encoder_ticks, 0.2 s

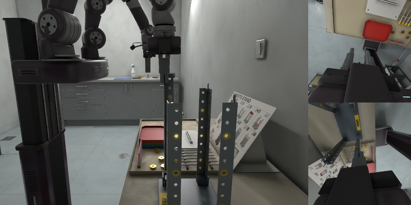R joints 13 17 18 111 0 33 77, 400 -265 389, 1 0 -100, -100 0 -1, 2. L joints 28 6 28 114 0 31 -27, 330 331 387, 0 0 -100, 1 -100 0, 34. Torso joints 932. Base. Camera 371 -900 444, 0 98 -20, 100 0 -1
2193,2241,2252,3313,2048,2428,2929,2,2364,2117,2371,3349,2046,2404,1738,34,932,0,0,2048

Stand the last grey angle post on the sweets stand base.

2195,2250,2256,3309,2049,2419,2926,0,2364,2116,2372,3350,2046,2404,1738,34,932,0,0,2048
